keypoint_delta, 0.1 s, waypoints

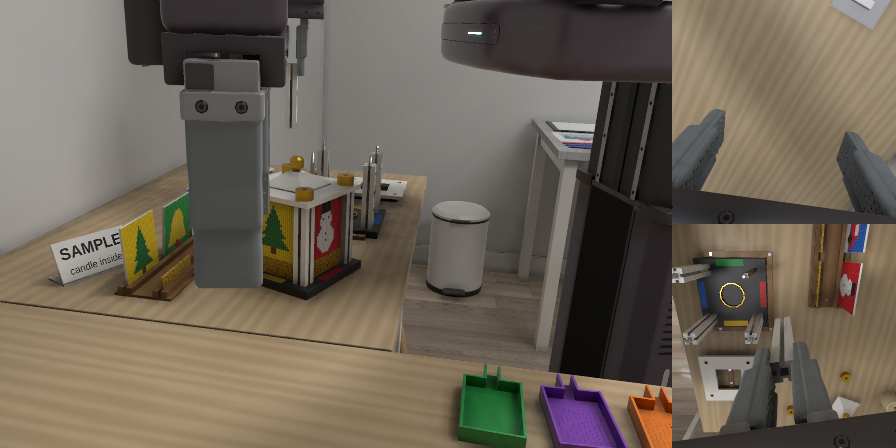R -67 66 970, -1 100 1, -100 -1 -1, 17. L -47 98 293, 0 100 0, 8 0 -100, 94. Base. Camera 314, 1 32 95, 100 -3 0

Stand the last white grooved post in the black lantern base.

R526511458486499497520500502 L500500500499501499499501499 B500500500
